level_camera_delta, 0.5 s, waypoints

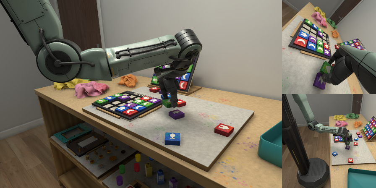R 101 270 688, 13 98 11, -33 -7 94, 24, tips 20 26 149, 20 86 150, 8 53 80, -13 49 72. Base. Camera 348, -2 33 94, 100 5 0

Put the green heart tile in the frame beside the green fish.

R305501568509459511485t501505499i501494499m500499501r500500500 B500500500
